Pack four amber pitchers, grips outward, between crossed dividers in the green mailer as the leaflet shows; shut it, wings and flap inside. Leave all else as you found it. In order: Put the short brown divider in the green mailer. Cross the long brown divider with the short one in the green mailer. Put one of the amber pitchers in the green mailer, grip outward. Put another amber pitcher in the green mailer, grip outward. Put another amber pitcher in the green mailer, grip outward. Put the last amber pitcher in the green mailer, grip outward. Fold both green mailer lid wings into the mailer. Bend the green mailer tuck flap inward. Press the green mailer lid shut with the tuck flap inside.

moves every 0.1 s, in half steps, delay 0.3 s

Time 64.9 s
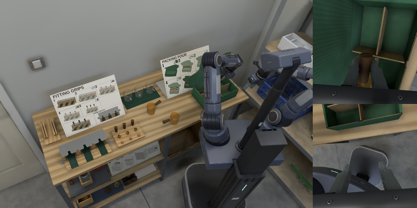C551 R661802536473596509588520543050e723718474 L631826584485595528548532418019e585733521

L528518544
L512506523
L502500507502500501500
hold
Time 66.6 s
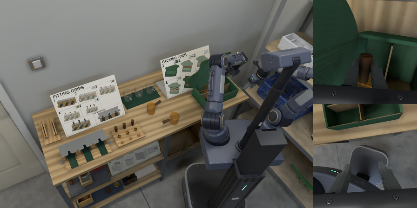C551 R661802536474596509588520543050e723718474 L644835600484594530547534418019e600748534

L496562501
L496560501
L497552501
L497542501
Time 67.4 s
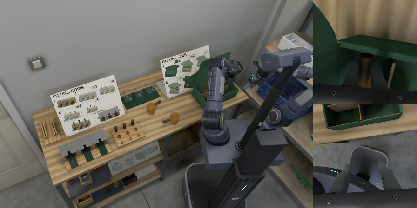C551 R661802536474596509588520543050e723718474 L643858602484594530547534419019e603759541

hold
hold
hold
hold
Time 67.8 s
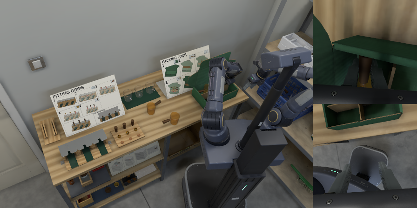C551 R661802536474596509588520543050e723718474 L643859602484594530547534418026e604760541

hold
L502480492
L506462487
L510442480
L506432473500500500524
L490430459498498499500
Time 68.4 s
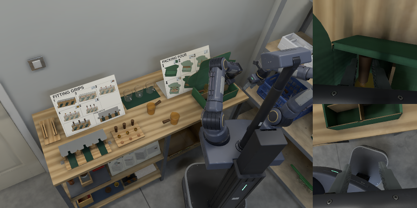C551 R661802536474596509588520543050e723718474 L644857601484594530547534419026e603758540

L469434444
L448446431498496499500
L435456421496494501500e438442451
L423466417496494501500
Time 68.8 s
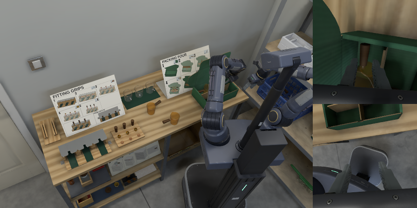C551 R661802536473596509588520543050e723718474 L643843594484594529548533419026e599746533

R494500500 L419472418496494501500
R479504506497506501500 L419476423496494501500
R460510515495512503500 L413478423494492500500
R435518522490522505500 L409482428494492500500
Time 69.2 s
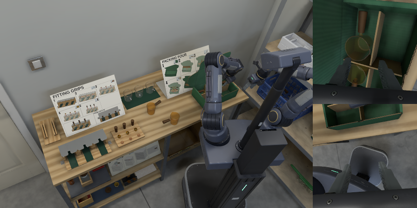C551 R661802536473596509588520543050e723718474 L631836581483595527550532420050e589737525

R414524528487528507500 L408484434494492500500
R402528526485532508500 L404486437496492501500
R399528521485532508500 L402488438496492501500
R399528515485532508500 L399490441496494501500
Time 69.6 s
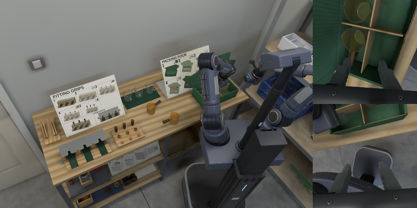C551 R653804539472596508591523535050e721718484 L614831565482596524554529421050e577728511

R401528507485532508500 L400492450494494500500
R402528499483534507500 L397496455494492500500
R406528492483532507500 L395498461496492501500
R407528482483532507500 L392502469495492503500
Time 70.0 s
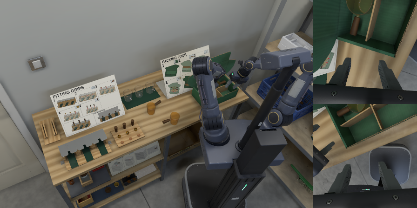C551 R632810544469595503595531510050e710720505 L594829553481596520558527423050e567722495

R406528471484532505500 L391506474495492503500
R406528458484532505500 L389508480495492503500
R407526448484532505500 L389510486496492501500
R410526445481532507500 L392512491496492501500
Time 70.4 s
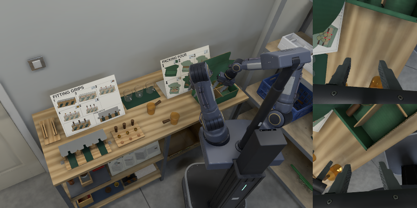C551 R609817542465594498592534480050e690724517 L569829545480597514562524426050e561720480

R411526443481532507500 L390516495495492503500
R412528445480530504500 L393518500495492503500
R410528447480530504500 L399518502497492503500
R409528449480530504500 L419514504497494501500
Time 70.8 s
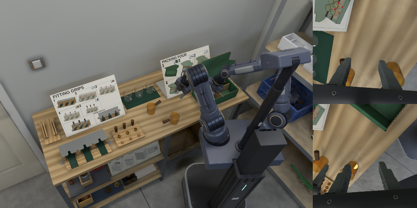C551 R590824532461592495583533456050e674727517 L545832542479597510566522428050e558721480

R409526449480532504500e422532488 L442510503499496502500
R409526449480532504500e423538486 L472504502499498502500
R410526451480530502500
R412526454480528502500
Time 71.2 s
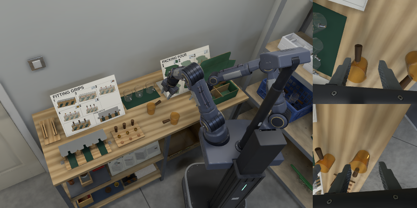C551 R570830522457590491570527434050e656732514 L526835543478597506570520431050e553725485

R416524455479528502500 L503498497
R435520467484522503500
R453514475489516503500
R477504487
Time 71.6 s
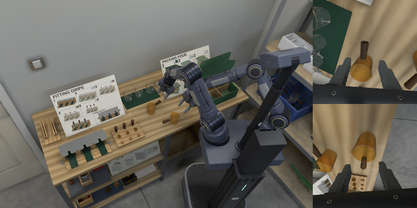C551 R553835513454588488556517419050e644739511 L523836544477597506570521431050e553725485

R494500494497502501500
hold
hold
hold
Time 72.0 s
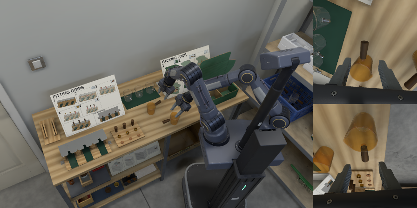C551 R542838508452586485545510411050e636745508 L523836544477597506570521431050e553725485

hold
R506498500 L504498499
hold
L504498499
hold
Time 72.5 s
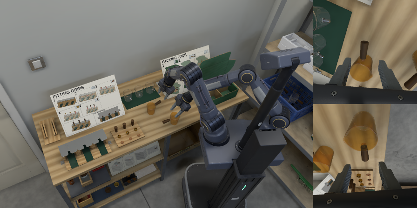C551 R543838508452586485545510411050e636745508 L523836544477597506570521432050e553725485

hold
R489516495
R478538491
R467558485500502500500 L503498499
R462564486
